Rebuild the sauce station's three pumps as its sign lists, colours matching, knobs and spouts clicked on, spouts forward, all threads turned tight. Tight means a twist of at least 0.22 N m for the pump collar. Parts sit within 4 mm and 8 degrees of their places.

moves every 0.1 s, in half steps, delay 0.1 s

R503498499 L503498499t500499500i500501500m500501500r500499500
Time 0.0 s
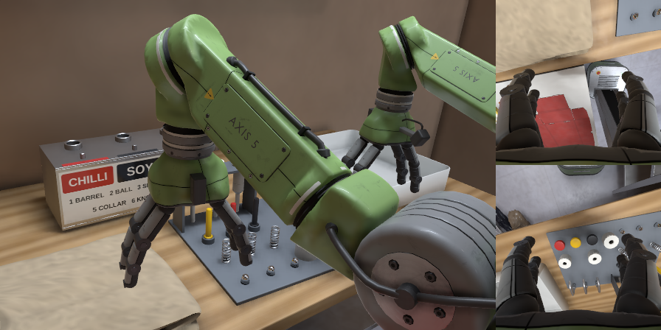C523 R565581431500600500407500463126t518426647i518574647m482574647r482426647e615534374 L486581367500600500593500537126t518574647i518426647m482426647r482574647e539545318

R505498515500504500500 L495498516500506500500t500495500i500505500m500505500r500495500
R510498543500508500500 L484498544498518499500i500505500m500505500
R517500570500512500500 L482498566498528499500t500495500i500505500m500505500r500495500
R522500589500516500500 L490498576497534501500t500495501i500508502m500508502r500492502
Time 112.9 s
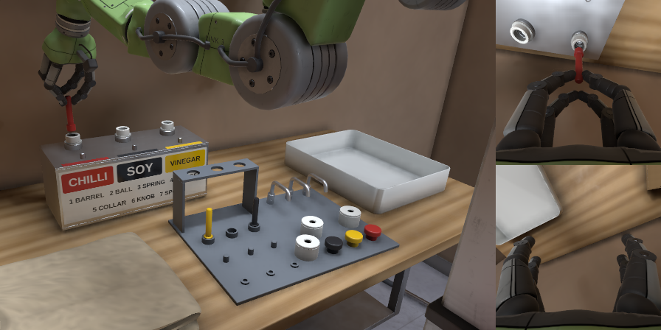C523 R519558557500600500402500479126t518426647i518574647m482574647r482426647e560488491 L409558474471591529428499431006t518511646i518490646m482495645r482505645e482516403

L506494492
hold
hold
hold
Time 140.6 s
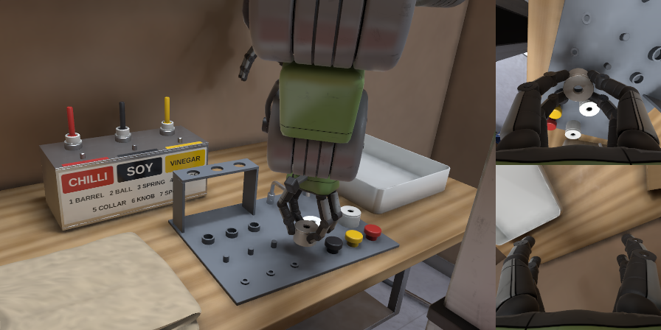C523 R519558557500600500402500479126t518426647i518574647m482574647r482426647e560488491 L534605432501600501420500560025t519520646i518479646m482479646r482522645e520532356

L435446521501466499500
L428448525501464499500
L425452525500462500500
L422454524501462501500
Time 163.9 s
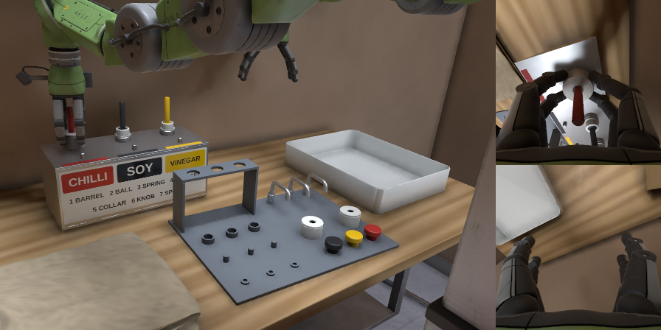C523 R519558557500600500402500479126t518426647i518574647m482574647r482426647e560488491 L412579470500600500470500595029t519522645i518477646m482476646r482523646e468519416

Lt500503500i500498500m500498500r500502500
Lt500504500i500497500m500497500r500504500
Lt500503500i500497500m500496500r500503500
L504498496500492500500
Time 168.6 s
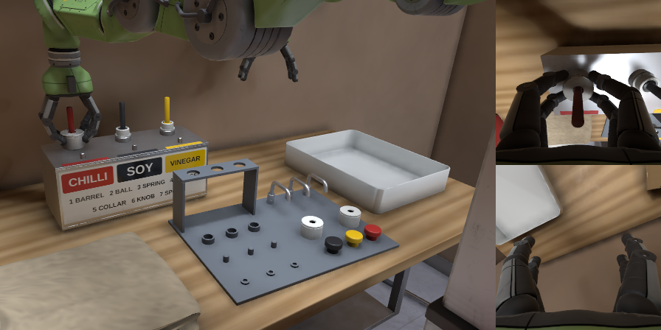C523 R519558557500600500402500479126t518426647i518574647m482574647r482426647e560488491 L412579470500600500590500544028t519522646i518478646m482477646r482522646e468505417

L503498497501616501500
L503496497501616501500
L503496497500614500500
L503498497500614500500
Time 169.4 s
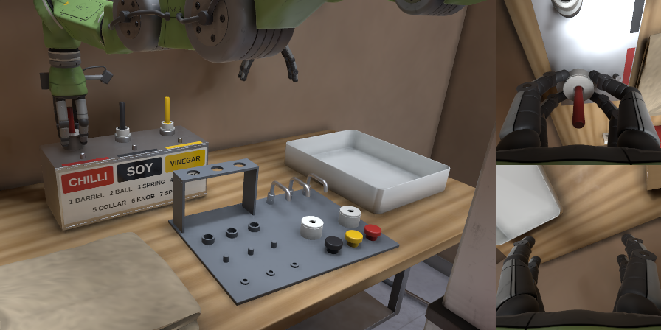C523 R519558557500600500402500479126t518426647i518574647m482574647r482426647e560488491 L412579470500600500536500407028t519523646i518478646m482478646r482523646e468511416

L503498497501616501500
L503498497500614500500
L503496497500616500500
L503496497500616500500
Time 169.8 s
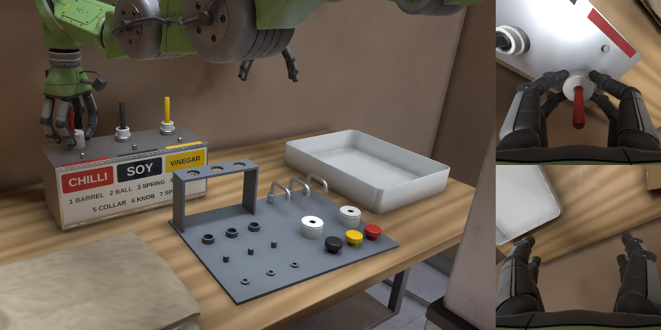C523 R519558557500600500402500479126t518426647i518574647m482574647r482426647e560488491 L412579470500600500456500410028t519522646i518478646m482478646r482523646e468514416

L503498497500616500500
L503498497500614500500
L503496497500614500500
L503496500500616500500
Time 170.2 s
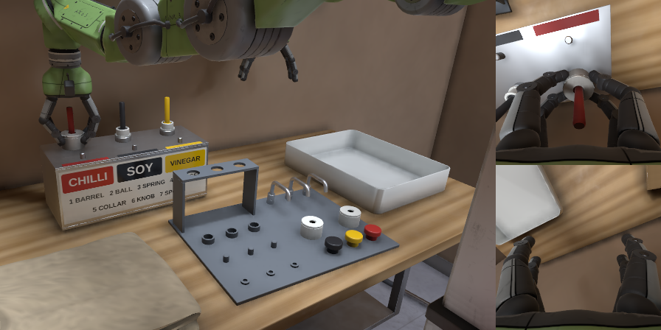C523 R519558557500600500402500479126t518426647i518574647m482574647r482426647e560488491 L412580470500600500404500472028t519522646i518478646m482477646r482523646e468516416

L503498500500616500500
L504498499501616499500
L504496499501614499500
L504498499501616501500
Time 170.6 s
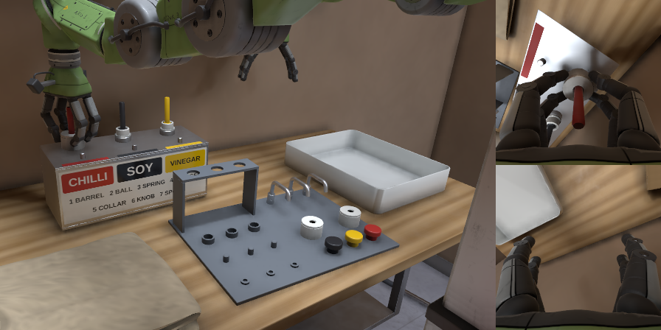C523 R519558557500600500402500479126t518426647i518574647m482574647r482426647e560488491 L412580470501600500415500552028t519522646i518478646m482477646r482522646e468517416

L503498497501616501500
L502496496500592500500i501513496m501508497r501491497
L502496496500548500500
Li501513496m501505498r501494498
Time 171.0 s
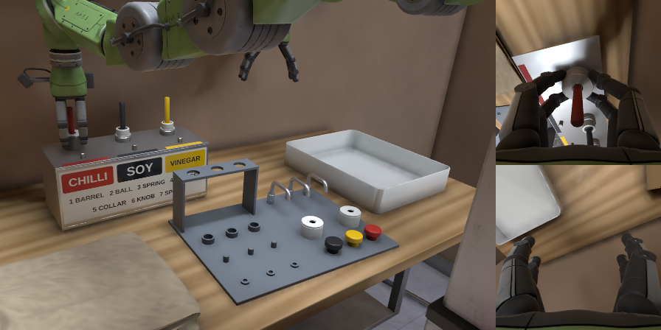C523 R520558557500600500402500479126t518426647i518574647m482574647r482426647e560488491 L413580471501600500468500595031t520522646i518474646m482481645r482518645e468518416

Li501515496m501503499r501496499
hold
L497496494500504500500t499497499i501508498m501502499r501498499
Lt501500500i500501500m500500499r500499500
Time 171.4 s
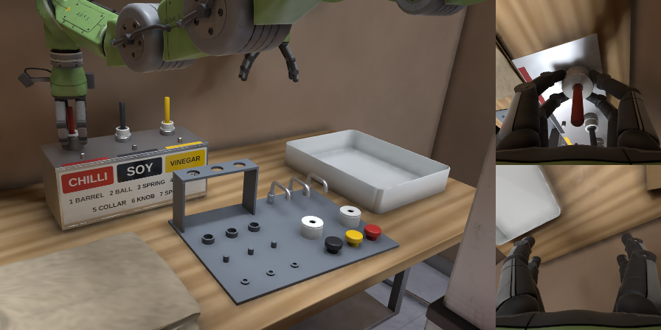C523 R519558557500600500402500479126t518426647i518574647m482574647r482426647e560488491 L413580471500600500469500595032t520522646i518474646m482481645r482518645e469519416

L497494494t500501500i500499500m500499500r500501500
Lt500502500i500499500m500498500r500502500
Lt499502500i500499500m500497500r500503500
Lt499503500i500498500m500497500r500503500
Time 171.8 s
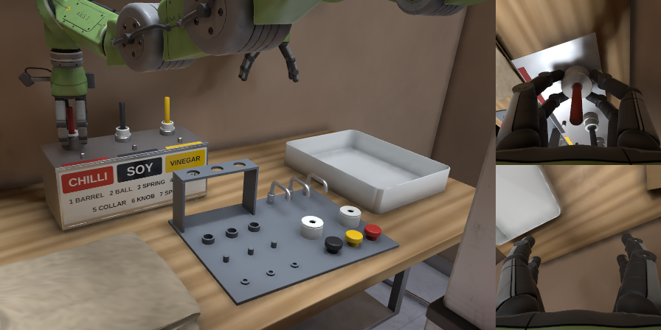C523 R519558558500600500402500479126t518426647i518574647m482574647r482426647e560488491 L413580471500600500471500596037t521524646i518471647m482479645r482519645e468519416

Lt499505500i500496500m500493500r500508501
Li500498500m500492500r500509501
Lt499503501i500501500m500492501r500509502
Li500501500m500496501r500504501
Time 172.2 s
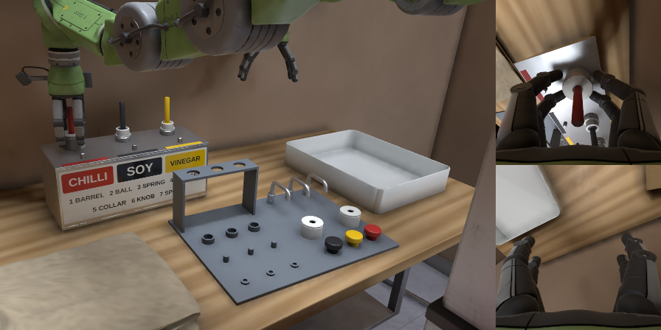C523 R519558557500600500402500479126t518426647i518574647m482574647r482426647e560488491 L412579470500600500471500596044t520529646i518469647m482471646r482527646e468518416

Li500501500m500500501
L506498497
hold
hold
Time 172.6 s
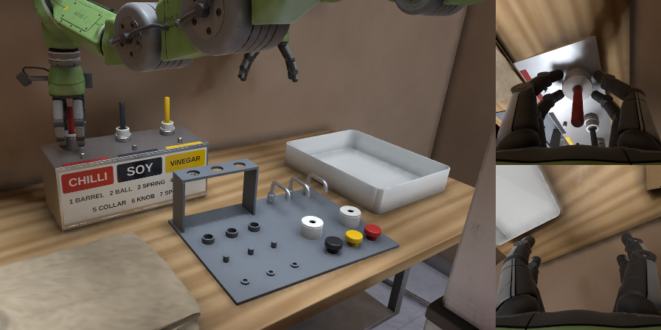C523 R519558557500600500402500479126t518426647i518574647m482574647r482426647e560488491 L412579470500600500471500596044t519529647i518470647m482469647r482530647e468518416

L504498496
hold
L503494497e500478503
L503468497e498474504
L504436496t500503500i500498500m500498500r500502500
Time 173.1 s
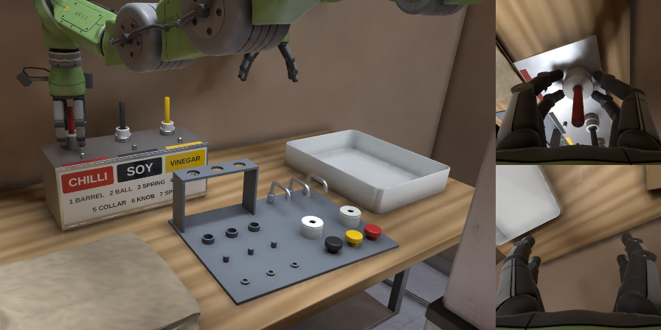C523 R519558557500600500402500479126t518426647i518574647m482574647r482426647e560488491 L412579470500600500471500596044t519529647i518470647m482470647r482530647e468518416

L506418495500498500500
L506408497
L520422495500494500500
L537440493499490499500
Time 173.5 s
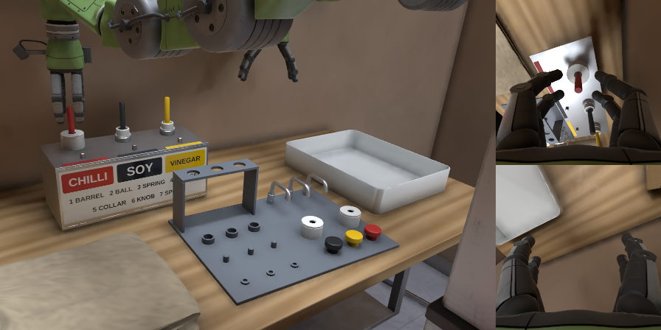C523 R519558557500600500402500479126t518426647i518574647m482574647r482426647e560487491 L412564470500600501470499595048t519532647i518468647m482469647r482532647e468513416

L564460488499486499500
L587472486499482499500
L606488483499478499500
L611496483499476499500
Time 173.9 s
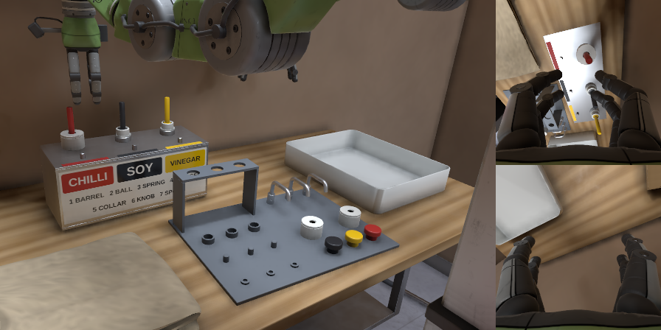C523 R519558557500600500402500479126t518426647i518574647m482574647r482426647e560487491 L424555469500600501461499592048t519532647i518468646m482468647r482532647e475515414

L614506483499476499500
L613512482499476499500
L611518483497474497500
L610522484499472496500
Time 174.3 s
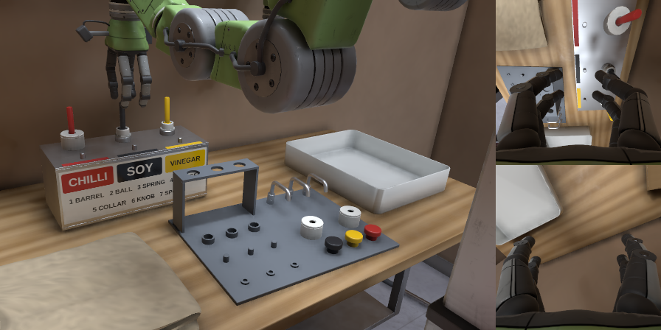C523 R519558557500600500402500479126t518426647i518574647m482574647r482426647e560487491 L447555465499600501446499584048t519532647i518468646m482468647r482532647e491519406

L608526483500472497500
L610530482500472497500
L608532483499472499500
L607534481499472499500
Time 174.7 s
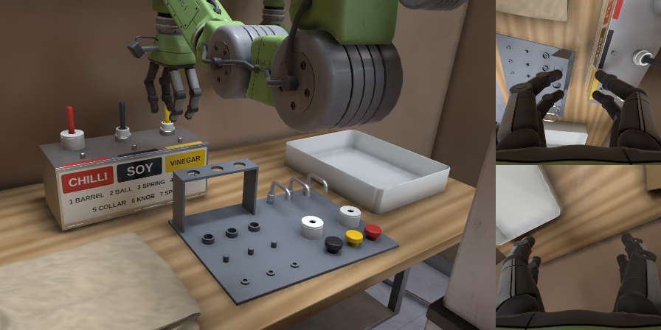C523 R519558557500600499402500479126t518426647i518574647m482574647r482426647e560487491 L466559463499600501432499574048t519532647i518468646m482468647r482532647e504523397

L607536481499472499500
L606538483500470497500
L603542483500470497500
Re499498501 L603544483500472497500e530524468
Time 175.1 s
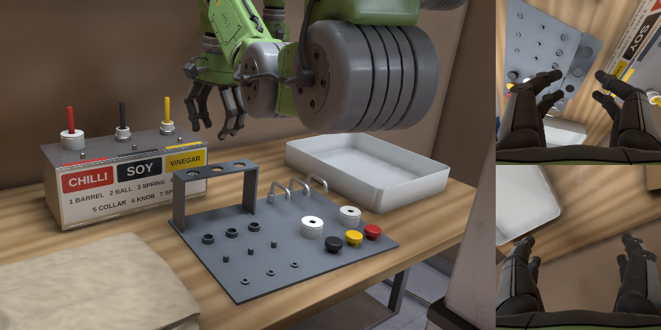C523 R519558557500600500402500479126t518426647i518574647m482574647r482426647e560487491 L488566459499600500419499559048t519532647i518468646m482468647r482532647e514527388

L601546481499474499500e524524470
L599546481499474499500
L597548482500474497500
L597554482500474497500
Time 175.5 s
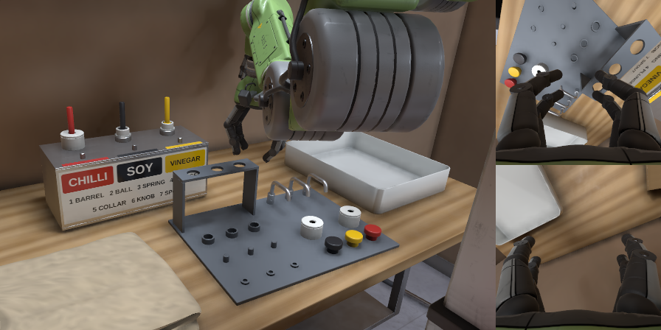C523 R519558557500600500402500479126t518426647i518574647m482574647r482426647e560487491 L511577456499600500408499539048t519532647i518468646m482468647r482532647e520531380

L592558482500476497500
L589562482500476497500
L582570483501478499500
L571574487500480500500
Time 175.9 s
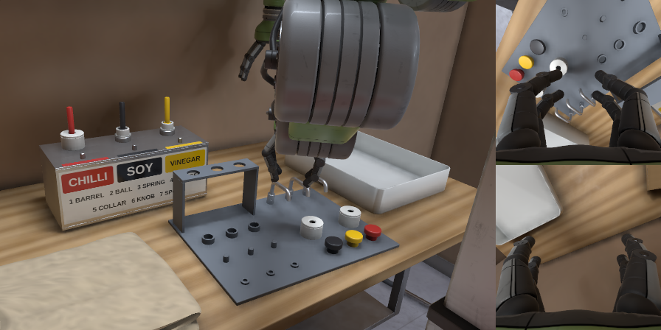C523 R519558557500600500402500479126t518426647i518574647m482574647r482426647e560487491 L529587453500600500403500524048t519532647i518468646m482468647r482532647e523535376

L550570490500484500500
L527558494501488499500
L510534496
hold
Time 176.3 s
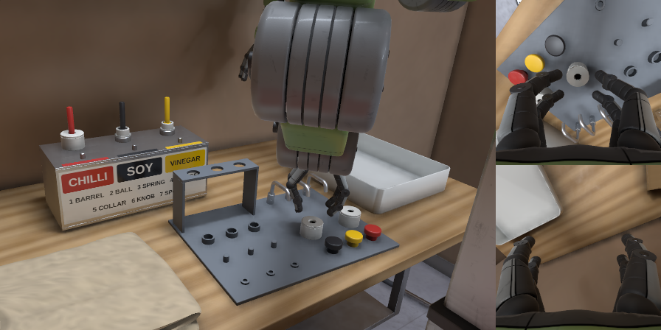C523 R519558557500600500402500479126t518426647i518574647m482574647r482426647e560487491 L542603450499600500400499509048t519532647i518468646m482468647r482532647e524539375

hold
hold
hold
hold
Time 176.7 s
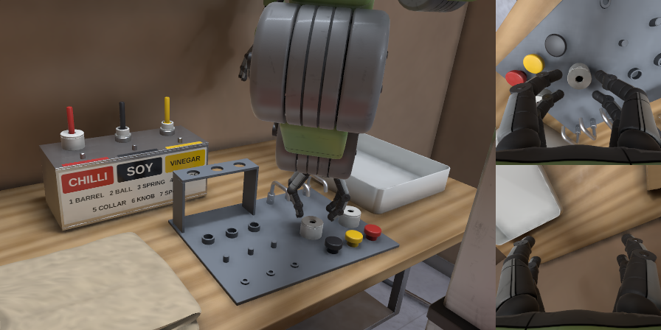C523 R519558557500600500402500479126t518426647i518574647m482574647r482426647e560487491 L542605450500600500400500509048t519532647i518468646m482468647r482532647e524540375

L496498498
L496498498500498500500
hold
L500500497
hold
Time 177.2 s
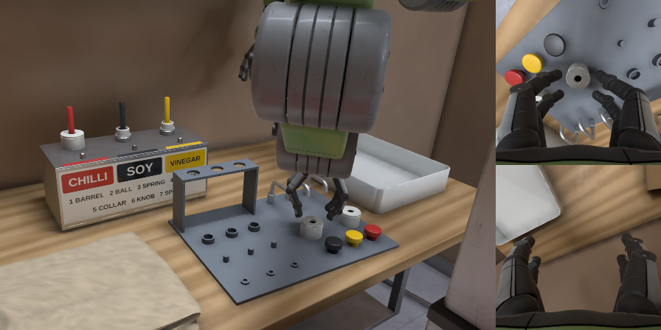C523 R519558557500600500402500479126t518426647i518574647m482574647r482426647e560487492 L542604450500600500400500508048t519532647i518468646m482468647r482532647e524539375

Le500488503
L501508499
L501520499
L500532497
L499532499t500499500i500501500m500502500r500499500
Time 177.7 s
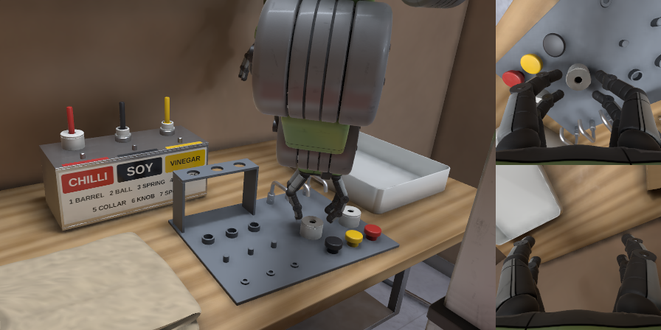C523 R519558557500600500402500479126t518426647i518574647m482574647r482426647e560486492 L542606451500600500400500508048t519532647i518468646m482468647r482532647e524539375

L500530497t500493500i500507500m500507500r500493500
L500526497t500488500i500512500m500512500r500488500
L500516497t500488500i500512500m500512500r500488500
L500508497t500496499i500506499m500506499r500494499
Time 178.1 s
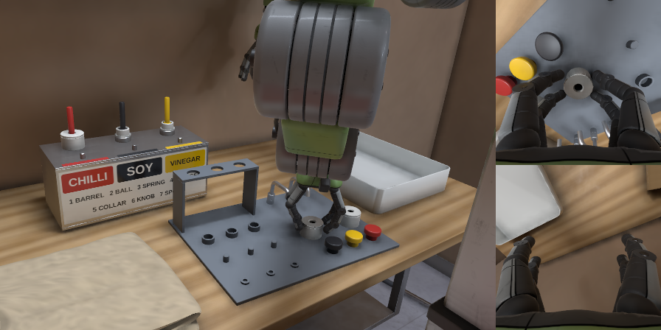C523 R519558557500600500402500479126t518426647i518574647m482574647r482426647e560486492 L542613451500600500400500508037t519526647i518473647m482474647r482527647e524541376

Lt500491496i500514495m500516494r500485494
Lt499483492i500525489m500528487r500474488
Lt499480491i500528487m500530485r500470486
Lt499487495i500518493m500521492r500480492
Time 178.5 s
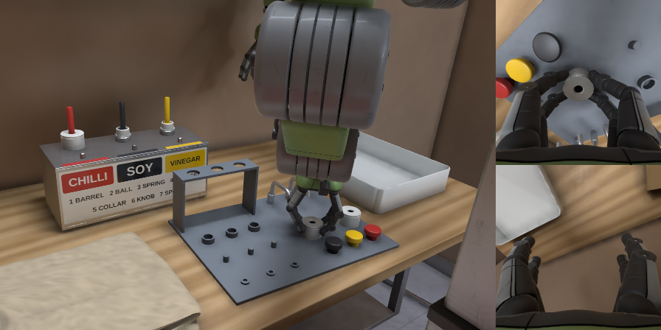C523 R519558557500600500402500479126t518426647i518574647m482574647r482426647e560486492 L542614450500600500400500508026t519521646i518479646m482478646r482522646e524541376

hold
hold
L500476497e500482503
L496456496
L479450492500494500500
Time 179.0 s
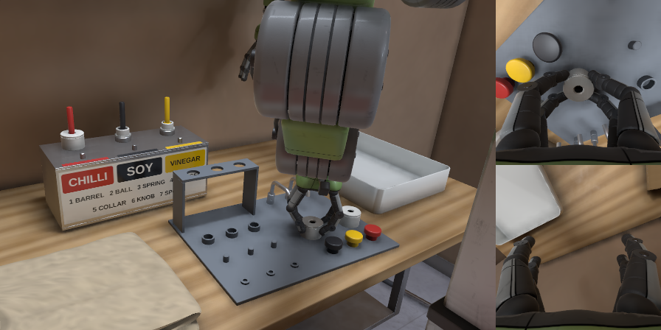C523 R519558557500600500402500479126t518426647i518574647m482574647r482426647e560486492 L542614450500600500400500508026t519521645i518479645m482479646r482522646e524540375

L456458484499486499500t499487495i500520493m500522492r500479492
L434452484500478500500
L417448483500472500500t499484494i500523491m500525490r500476490
L409446485499468501500t499482493i500526489m500528487r500473488
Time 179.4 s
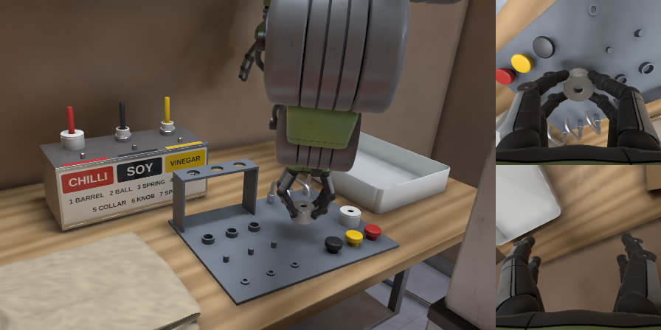C523 R520558557500600500402500479126t518426647i518574647m482574647r482426647e560486492 L536604449501600500400501501026t519521645i518479645m482479646r482522646e523536371

L406444488499468501500t499481492i500527487m500530486r500471487
L405444494499466501500
Re499498501 L405446499499464501500i500527488m500529487e492492518
L406448504499464501500e489496529
